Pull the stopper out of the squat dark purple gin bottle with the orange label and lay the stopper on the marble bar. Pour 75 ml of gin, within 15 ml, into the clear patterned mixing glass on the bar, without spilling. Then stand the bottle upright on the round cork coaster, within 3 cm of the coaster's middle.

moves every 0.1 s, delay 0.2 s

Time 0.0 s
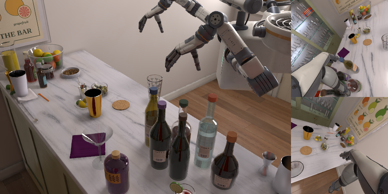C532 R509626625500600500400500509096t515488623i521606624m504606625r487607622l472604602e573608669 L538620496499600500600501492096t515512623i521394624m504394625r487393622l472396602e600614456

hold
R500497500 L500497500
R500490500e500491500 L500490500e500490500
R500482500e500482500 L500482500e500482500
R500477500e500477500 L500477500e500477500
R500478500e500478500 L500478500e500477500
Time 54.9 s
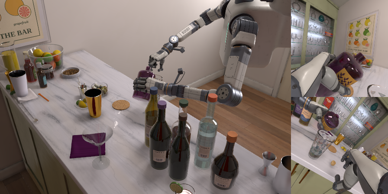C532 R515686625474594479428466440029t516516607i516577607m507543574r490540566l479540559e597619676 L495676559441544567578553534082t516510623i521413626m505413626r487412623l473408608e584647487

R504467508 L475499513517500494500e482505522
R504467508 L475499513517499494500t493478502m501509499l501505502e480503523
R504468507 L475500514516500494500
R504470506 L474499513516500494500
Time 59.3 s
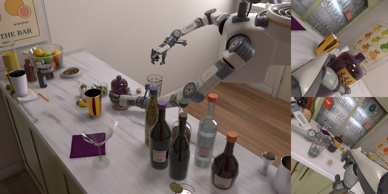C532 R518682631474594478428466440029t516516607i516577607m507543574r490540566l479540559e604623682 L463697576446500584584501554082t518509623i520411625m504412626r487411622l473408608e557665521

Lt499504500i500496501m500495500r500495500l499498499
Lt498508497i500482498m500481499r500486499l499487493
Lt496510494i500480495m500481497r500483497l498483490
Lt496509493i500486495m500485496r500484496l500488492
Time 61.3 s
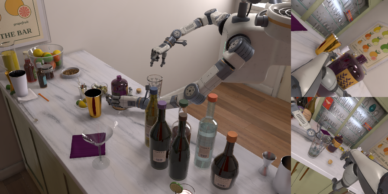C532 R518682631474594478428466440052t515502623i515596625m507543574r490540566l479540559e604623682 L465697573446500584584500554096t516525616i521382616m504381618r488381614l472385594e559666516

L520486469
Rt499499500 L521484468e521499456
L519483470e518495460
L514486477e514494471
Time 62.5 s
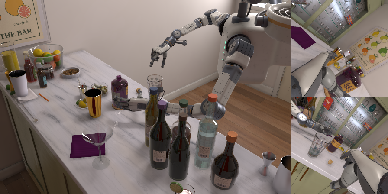C532 R518682631474594479428466440057t516498624i515596625m507543574r490540566l479540559e604623682 L477688554446500584584501554096t515525616i521382616m504381617r488381614l472384594e573665490

hold
hold
R499501500
hold
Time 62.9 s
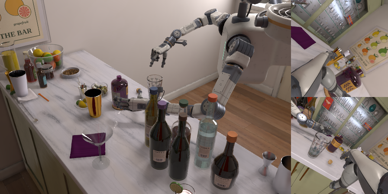C532 R518682631474594479428466440057t516498624i515596625m507543574r490540566l479540559e604623682 L477688554446500584584501554096t515525616i521382616m504381617r488381614l472384594e572665490

hold
hold
hold
hold
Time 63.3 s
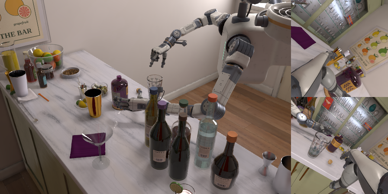C532 R518682631474594479428466440057t516498624i515596625m507543574r490540566l479540559e604624682 L477688554446500584584501554096t515525616i521382616m504381617r488381614l472384594e572665490

hold
hold
hold
hold
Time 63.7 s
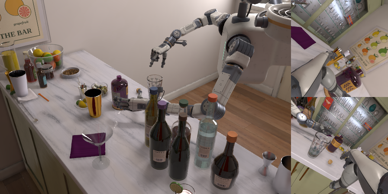C532 R518682631474594479428466440057t516498624i515596625m507543574r490540566l479540559e604624682 L477688554446500584584501554096t515525616i521382616m504381617r488381614l472384594e572665490

hold
hold
hold
hold
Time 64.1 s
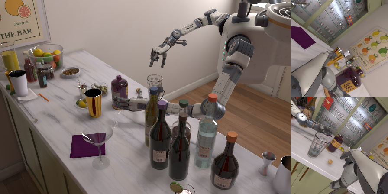C532 R518682631474594479428466440057t516498624i515596625m507543574r490540566l479540559e604624682 L477688554446500584584501554096t515525616i521382616m504381617r488381614l472384594e572665490

hold
hold
hold
hold
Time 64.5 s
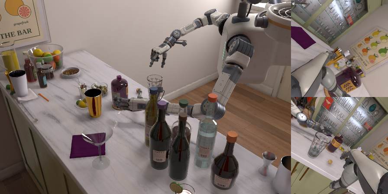C532 R518682631474594479428466440057t516498624i515596625m507543574r490540566l479540559e604624682 L477688554446500584584501554096t515525616i521382616m504381617r488381614l472384594e572665490

done
